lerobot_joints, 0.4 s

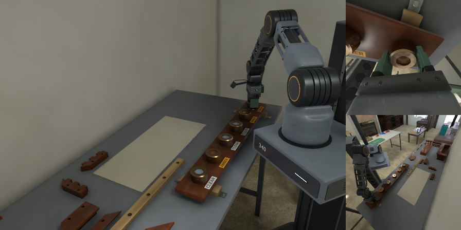R joints 108 57 84 0 40 95, -103 -497 869, 0 0 -100, -40 -92 0, 57. Torso joints 587. Base. Camera 705 584 1474, -29 -85 -45, -93 36 -6
{"j1.pos": 108.1, "j2.pos": 56.7, "j3.pos": 83.6, "j4.pos": 0.1, "j5.pos": 39.7, "j6.pos": 95.4, "grip.pos": 60, "t1.pos": 586.8, "forward.pos": 0.0, "left.pos": 0.0, "turn_left.pos": 0.0}

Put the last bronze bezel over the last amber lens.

{"j1.pos": 108.1, "j2.pos": 57.1, "j3.pos": 83.3, "j4.pos": 0.1, "j5.pos": 39.6, "j6.pos": 150.2, "grip.pos": 54, "t1.pos": 586.7, "forward.pos": -0.1, "left.pos": 0.0, "turn_left.pos": 0.0}
